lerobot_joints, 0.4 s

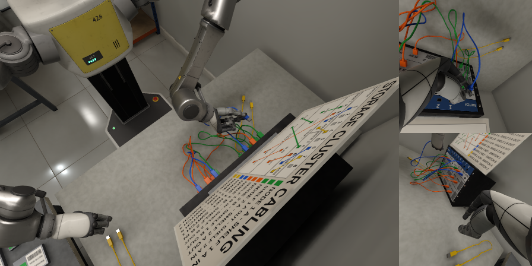R joints 70 89 -82 111 121 -23 -30, 621 -348 192, 13 21 -97, 66 71 25, 8, tips 16 34 134, 17 68 135, 7 47 80, -11 43 71. L joints 112 41 -121 114 69 -82 -19, 667 232 267, 52 85 -11, -9 18 98, 0, tips 17 -39 134, 18 -61 136, 7 -48 68, -11 -47 60. Torso joints 694. Base. Camera 829 -98 941, -29 24 -93, 65 76 -1
{"right_j1.pos": 69.9, "right_j2.pos": 89.0, "right_j3.pos": -81.7, "right_j4.pos": 111.4, "right_j5.pos": 121.0, "right_j6.pos": -23.0, "right_j7.pos": -30.0, "right_grip.pos": 7, "right_thumb_x.pos": 15.8, "right_thumb_y.pos": 33.6, "right_thumb_z.pos": 134.2, "right_index_x.pos": 16.6, "right_index_y.pos": 68.2, "right_index_z.pos": 135.4, "right_middle_x.pos": 6.8, "right_middle_y.pos": 46.9, "right_middle_z.pos": 79.8, "right_ring_x.pos": -10.7, "right_ring_y.pos": 43.5, "right_ring_z.pos": 70.9, "left_j1.pos": 111.5, "left_j2.pos": 41.1, "left_j3.pos": -121.4, "left_j4.pos": 114.0, "left_j5.pos": 69.2, "left_j6.pos": -82.2, "left_j7.pos": -19.5, "left_grip.pos": 0, "left_thumb_x.pos": 16.7, "left_thumb_y.pos": -39.1, "left_thumb_z.pos": 133.8, "left_index_x.pos": 17.9, "left_index_y.pos": -60.7, "left_index_z.pos": 135.6, "left_middle_x.pos": 7.3, "left_middle_y.pos": -48.5, "left_middle_z.pos": 67.8, "left_ring_x.pos": -10.7, "left_ring_y.pos": -46.7, "left_ring_z.pos": 60.2, "t1.pos": 694.4, "forward.pos": 0.0, "left.pos": 0.0, "turn_left.pos": 0.0}

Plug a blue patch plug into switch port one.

{"right_j1.pos": 69.9, "right_j2.pos": 89.0, "right_j3.pos": -81.8, "right_j4.pos": 111.4, "right_j5.pos": 120.9, "right_j6.pos": -23.0, "right_j7.pos": -30.0, "right_grip.pos": 8, "right_thumb_x.pos": 15.6, "right_thumb_y.pos": 33.7, "right_thumb_z.pos": 134.2, "right_index_x.pos": 17.0, "right_index_y.pos": 68.8, "right_index_z.pos": 135.9, "right_middle_x.pos": 6.7, "right_middle_y.pos": 47.6, "right_middle_z.pos": 79.9, "right_ring_x.pos": -10.7, "right_ring_y.pos": 43.6, "right_ring_z.pos": 70.3, "left_j1.pos": 110.2, "left_j2.pos": 35.5, "left_j3.pos": -125.7, "left_j4.pos": 108.1, "left_j5.pos": 62.4, "left_j6.pos": -80.0, "left_j7.pos": -29.2, "left_grip.pos": 0, "left_thumb_x.pos": 20.7, "left_thumb_y.pos": -66.7, "left_thumb_z.pos": 121.8, "left_index_x.pos": 22.2, "left_index_y.pos": -34.3, "left_index_z.pos": 122.6, "left_middle_x.pos": 7.3, "left_middle_y.pos": -48.5, "left_middle_z.pos": 67.8, "left_ring_x.pos": -10.7, "left_ring_y.pos": -46.1, "left_ring_z.pos": 60.3, "t1.pos": 694.8, "forward.pos": 0.0, "left.pos": 0.0, "turn_left.pos": 0.0}
